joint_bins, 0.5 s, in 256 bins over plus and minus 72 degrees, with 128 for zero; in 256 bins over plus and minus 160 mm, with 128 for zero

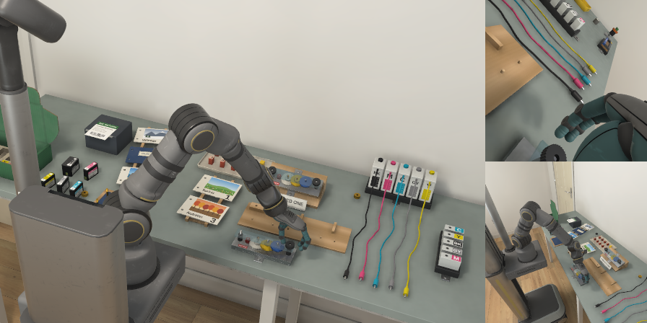R joints 55 28 18 116 102 -37 -64, 354 -332 56, 0 -1 -100, -1 -100 1, 35, tips 13 17 105, 20 61 105, 7 69 106. Torso joints 534. Base. Camera -893 -551 1166, 79 24 -56, 33 -94 7

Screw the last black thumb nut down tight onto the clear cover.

183 133 158 129 27 188 122 101 128 128 128 128 128 128 128 128 128 128 128 128 128
